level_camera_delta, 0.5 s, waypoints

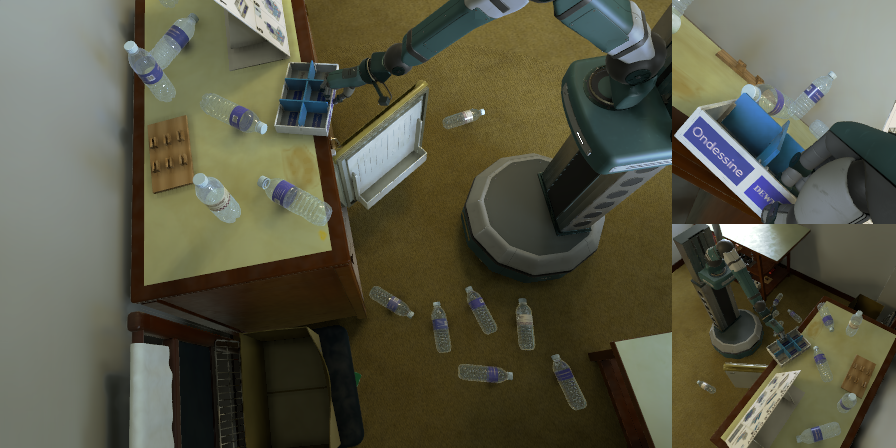R -130 1021 762, -38 92 4, -92 -38 10, 0, tips 15 39 124, 22 53 125, 5 53 124. Base. Camera 2001, -11 93 35, 99 12 0

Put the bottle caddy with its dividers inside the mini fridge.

R500479500501500506501t504529486i497479490m500491496 B500500500
